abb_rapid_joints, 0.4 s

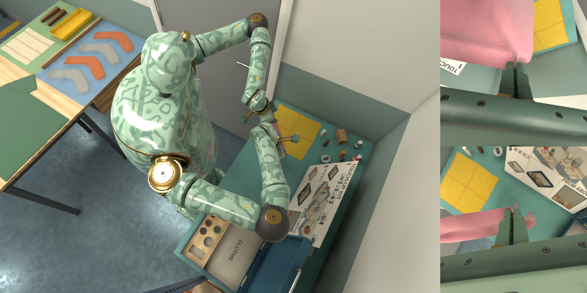R joints 98 31 -103 125 88 -91 116, 415 -73 388, 46 9 -89, 19 -98 0, 3. L joints 101 24 -105 126 99 -106 -30, 392 82 390, 45 9 -89, -20 98 0, 3. Torso joints 520. Base. Camera 216 -474 1288, -5 44 -90, 100 -1 -6
T_ROB_R: MoveAbsJ [98.1,30.7,-102.9,125.2,88.2,-91.5,116.1], vmax, fine, tool0;
T_ROB_R: g_MoveTo 2.7;
T_ROB_L: MoveAbsJ [100.7,24.1,-104.6,126.3,99.1,-106.5,-30.3], vmax, fine, tool0;
T_ROB_L: g_MoveTo 2.8;
Set_torso [519.7];
Set_base [0.0,0.0,0.0];

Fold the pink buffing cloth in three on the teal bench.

T_ROB_R: MoveAbsJ [100.7,27.0,-107.4,130.6,85.5,-100.5,139.4], vmax, fine, tool0;
T_ROB_R: g_MoveTo 5.0;
T_ROB_L: MoveAbsJ [97.5,27.1,-104.3,129.6,86.9,-105.2,-39.4], vmax, fine, tool0;
T_ROB_L: g_MoveTo 5.3;
Set_base [0.1,-0.1,0.0];
